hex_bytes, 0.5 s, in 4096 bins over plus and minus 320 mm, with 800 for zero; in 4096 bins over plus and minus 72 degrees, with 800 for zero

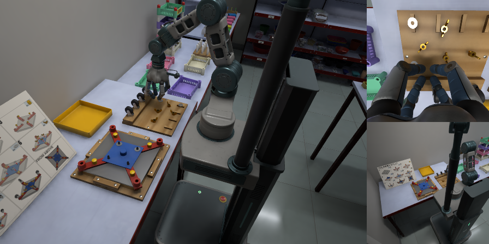R -73 691 1043, 0 100 -1, -88 0 -47, 22, tips 0 -21 157, 20 0 158, 0 20 158, -21 0 158. Base. Camera 754, 6 63 77, 100 -9 0

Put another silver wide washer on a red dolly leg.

77275F80A7FB7FD80DDCB800800800800800800800800800800800800800800800
